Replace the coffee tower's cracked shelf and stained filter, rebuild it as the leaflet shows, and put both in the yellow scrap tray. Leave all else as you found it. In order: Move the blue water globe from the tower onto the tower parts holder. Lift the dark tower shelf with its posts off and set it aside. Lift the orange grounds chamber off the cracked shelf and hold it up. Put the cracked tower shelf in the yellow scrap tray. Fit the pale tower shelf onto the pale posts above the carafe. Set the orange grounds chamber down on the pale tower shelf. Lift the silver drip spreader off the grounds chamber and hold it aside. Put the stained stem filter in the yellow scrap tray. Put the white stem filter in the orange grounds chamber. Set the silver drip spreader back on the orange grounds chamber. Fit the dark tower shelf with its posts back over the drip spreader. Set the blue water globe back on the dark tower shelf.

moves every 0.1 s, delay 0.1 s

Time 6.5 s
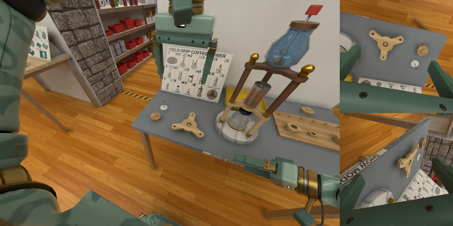C547 R561604287433553552438421501110e628566193 L508540320501600502408500538110e436499315 E522546

R478470525506498489500 L465497499509509493500
R474464528507498487500 L459497499510511492500
R472462526507498486500 L457497498511512491500
R470460522507498486500 L457497498511512491500
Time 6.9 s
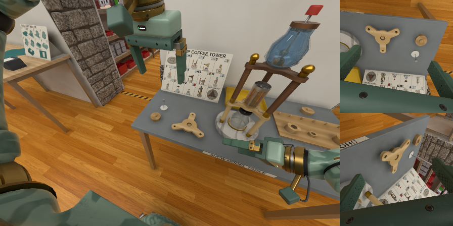C547 R551590298441559555425434492110e627571208 L492539320514598515415504552110e418504313 E522546

R469459519507497486500 L457496498511511492500
R467459515507497487500 L457496498511511492500
R466459510507497487500 L457496497511512492500
R466458505508498486500 L456496497510512492500
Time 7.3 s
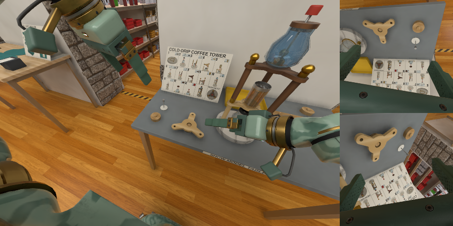C547 R538573306452564560414452482110e622567235 L474538319530591528426504567110e394516305 E522546

R465458502508498486500 L457496497510511492500
R464459497507497486500 L463497497509510493500
R465459493507497486500 L469497497508508494500
R466460488507497487500 L479498498506506496500
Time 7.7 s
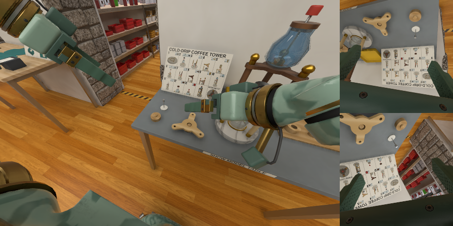C547 R525558307462566565408471475110e612548258 L458537318544583534437502577110e376532288 E522546

R466462485507497487500 L487498499503503497500
R470466485506498488500e462443514 L494499499501501499500
R474472485505498490500
R482481489504498494500
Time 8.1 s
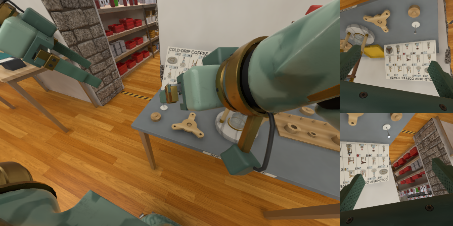C547 R509540301473565571405494470110e596521268 L452536318550579536441500581110e371538279 E522546

R490488493502499496500
R496494496
hold
hold
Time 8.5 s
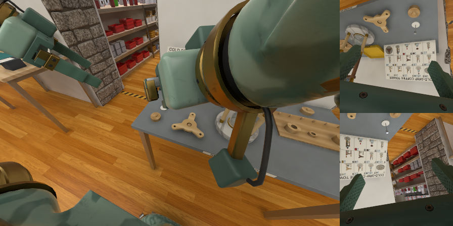C547 R505536298476565572405500469110e589511268 L452536318550579536441500581110e371538279 E522546

hold
R500497499501500500500e503490494 L500497499
R499490498e504469482 L500490499e498489495
R499481497e504453473 L499481498e497478492
R500474497e503450471 L499475496501500500500e497472492
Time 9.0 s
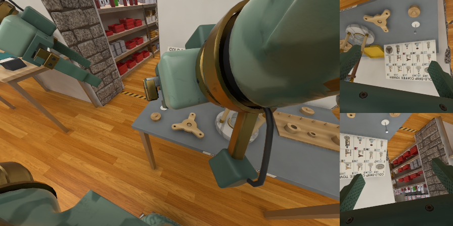C547 R505536298476564573405500468110e590506265 L452536318550579536441500581110e371537279 E522546

R500472498e501454473 L500473498e499472496
R500471501e500458476 L501472501e501473500
R501473501e500463479 L500474501e501476502
R501478501e500469483 L500479501e500479500
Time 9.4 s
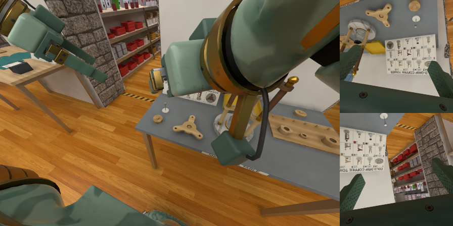C547 R507535303476564573405500469110e592497258 L454535322550578537441499581110e372536283 E522546

R500485500e499474488 L501486501500500500500e498480496
R501494501e499483492 L501494501499500500500e498488495
R501500501e500493496
L500501500
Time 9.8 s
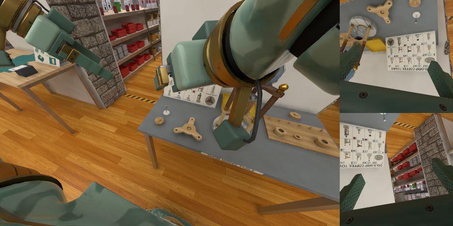C546 R508536306476564573405500468110e593494256 L455537326550579536441500581110e373536285 E522546

hold
hold
hold
B502498500
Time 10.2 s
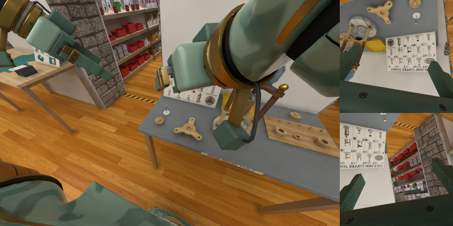C547 R508536306476564573405500468110e593493256 L455537326550579536441500581110e373536285 E522546

B505494500
B508489501
B511485501
R501499499 B515481501
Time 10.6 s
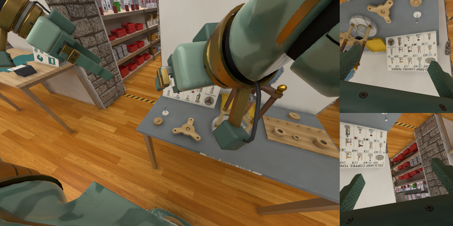C547 R508536306476564573405500469110e593493256 L455537326550579536441500581110e374536285 E522546

B518477501
B521473501
B524470501
B526467502
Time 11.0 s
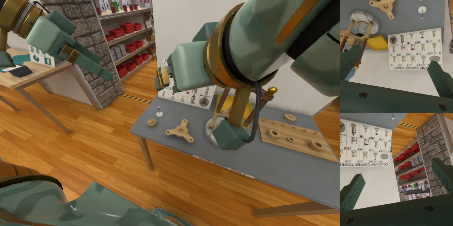C547 R508536306476564573405500469110e593493256 L455537326550579536441500581110e374536285 E522546

B528465502
B529463502
B530461502
B531460502
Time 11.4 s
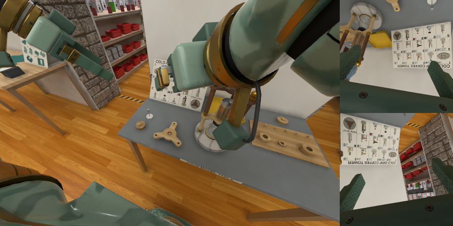C547 R508536306476564573405500469110e593493256 L455537326550579536441500581110e373536285 E522546

B532460502
B532460502
B531461502
B530462502
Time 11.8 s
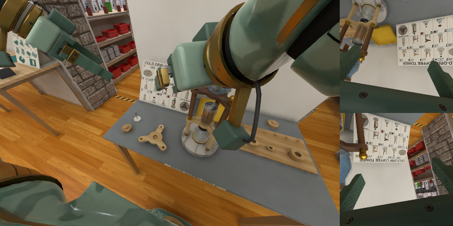C547 R508536306476564573405500469110e593493256 L455537326550579536441500581110e373536285 E522546

B528463502
B527465502
B525468501
B523471501
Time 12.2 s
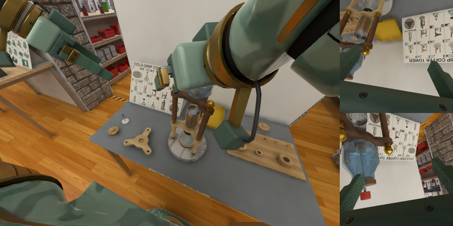C547 R508536306476564573405500468110e595493256 L455537326550579536441500581110e375536285 E522546

B520474501
B517478501
B514482501
B511487501
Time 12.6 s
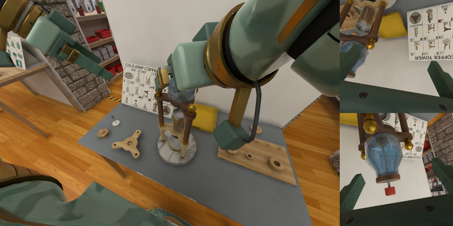C547 R508536306476564573405500468110e594493256 L455537326550579536441500581110e374536285 E522546

B507491501
B504495500
hold
hold
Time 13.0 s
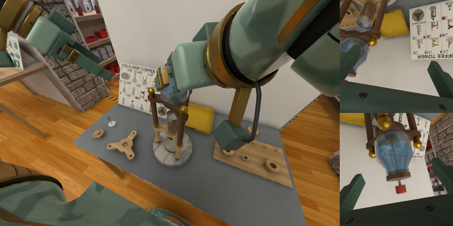C547 R508536306476564573405500468110e593493255 L455537326550579536441500581110e373536285 E522546

R499500500
R500503502
R500508505
R499514510
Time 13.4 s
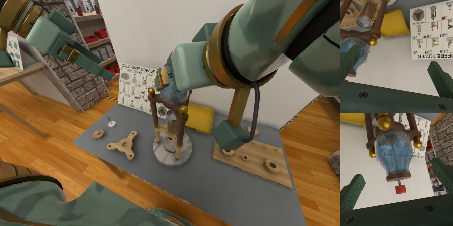C547 R508537307476564573405500469110e593494256 L455537326550579536441500581110e373536285 E522546

R497519515
R496521518
R496520518500501500500
R496519518
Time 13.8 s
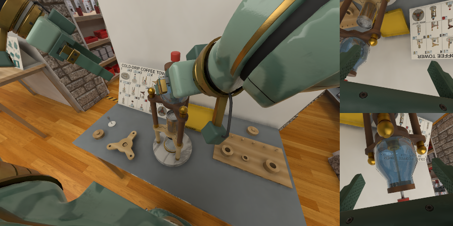C547 R507544313476564573405500469110e591499261 L455537326550579536441500581110e373536285 E522546

R495517518
R495515516
R496513515
R496512514
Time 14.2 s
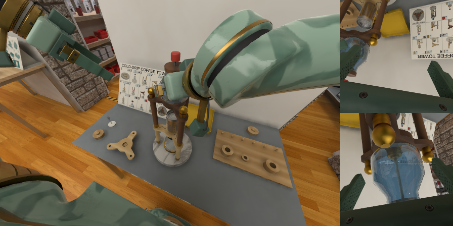C547 R505552321477565573405500469110e588505267 L455537326550579536441500581110e373536285 E522546

R496511513
R497509510
R498506506
hold
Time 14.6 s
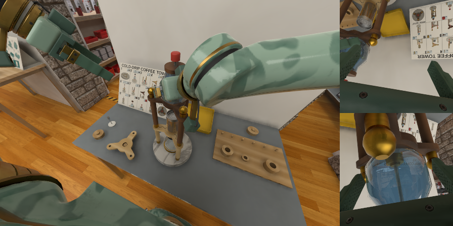C547 R503557326477565573405500469110e586509271 L455537326550579536441500581110e373536285 E522546

hold
R500499499500500500468
hold
hold
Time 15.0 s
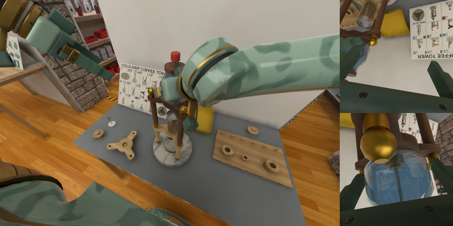C547 R503558327476564573405500469092e586510271 L455537326550579536441500581110e373536285 E522546

hold
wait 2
L500500500
L501505500500502501500
R500499500 L503511501499505503500
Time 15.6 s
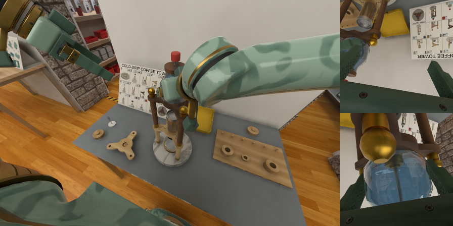C547 R503558327477564573405500469092e586510271 L455537326550579536442500581110e373536285 E522546

R500494500 L506519502499509505500
R500488499 L511525504499513507500
R500482499 L518526505499515508500
R502478499 L524521506498516509488
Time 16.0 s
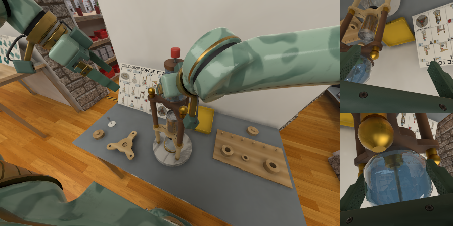C547 R503555327477565572405500469092e586509271 L459546328548584527455497589110e375537287 E522546

R509476501 L530511505498516509500
R518477502 L534503502498516509500
R533485503501501501500 L536499499499516509500
R546494504501502500500 L536499497499516509500
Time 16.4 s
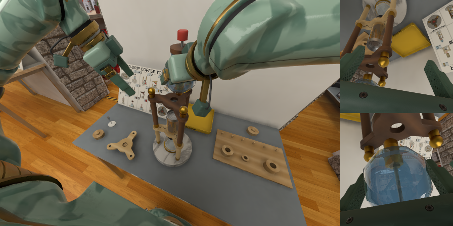C547 R507547327477565573405500469092e589505267 L470551330542590515475496597098e387537304 E522546

R552505504500503500500 L535499495498516508500
R552513503500503500500 L535499494498515508500
R548523499500503500500 L533502494499515508500
R544531494500503500500 L532505493499515508500
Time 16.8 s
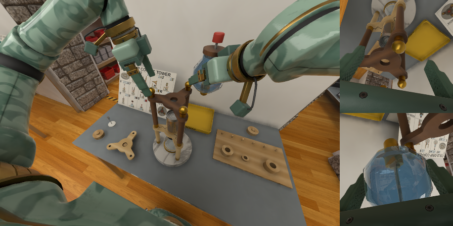C547 R530549329479564574404500473092e605511259 L487550328531595502502497600098e405533318 E522546

R539538490500503500500 L528510493499513507500
R534541488500503500500 L523514494499510506500
R529544486500503500500 L514515497499506503500
R526545484500503499500 L506512498
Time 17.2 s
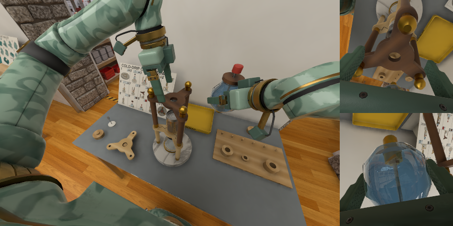C547 R545564326482564575403500477092e618524250 L497554326521598496519500598098e420532325 E522546

R524546483500503499500 L502506498
R522546483500503500500e513530480 L500501499
R521548482500503500500e512528479
R521548482500503500500
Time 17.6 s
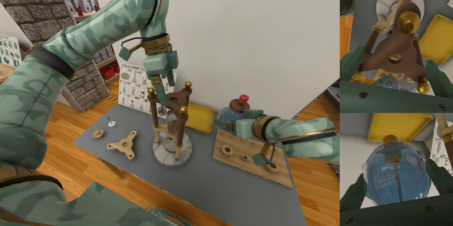C547 R556584319485564575402500481092e626538242 L499558326520598495521500598098e422534326 E522546

R520548483500503500500
R520548484500503500500
R518547485500503500500
R515544486500502500500e501522483
